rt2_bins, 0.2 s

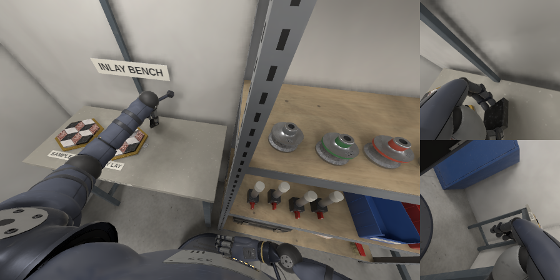R 189 -60 708, 34 34 -88, -38 90 20, 96, tips 15 -12 123, 21 106 124, 4 106 125, -13 107 122, -28 104 102. L 624 415 888, 1 2 -100, -62 -78 -2, 37, tips 15 -20 124, 23 -73 126, 6 -72 126, -10 -41 57, -22 -41 52. Base. Camera 124 15 1442, 61 12 -79, 20 -98 0

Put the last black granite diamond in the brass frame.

0 128 128 128 128 128 128 0 128 128 128 128 128 128 128 128 128 128 128 128 128 128 128 109 150 128 126 129 111 194 128 128 128 128 128 128 128 128 128 128 128 128 128 128 128 128 128 128
